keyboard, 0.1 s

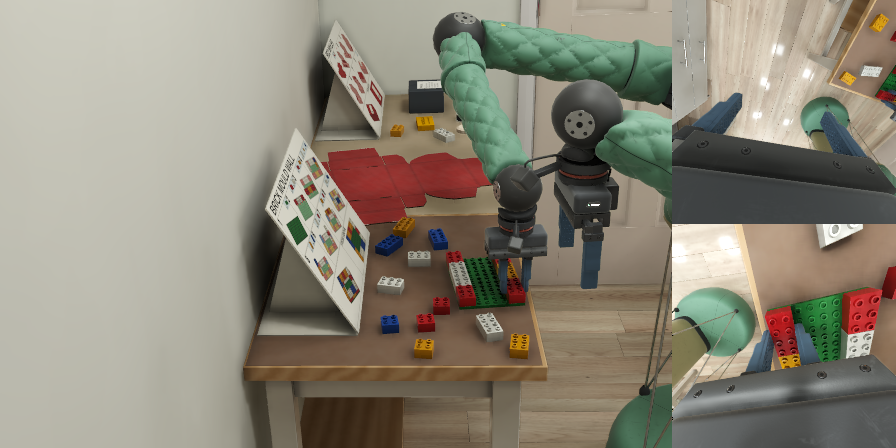R 297 867 1483, 0 100 1, -100 0 -3, 30. L 298 583 1063, 0 100 0, -1 0 100, 110. Camera 894, -3 43 90, 100 6 0

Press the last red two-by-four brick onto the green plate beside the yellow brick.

R> z13
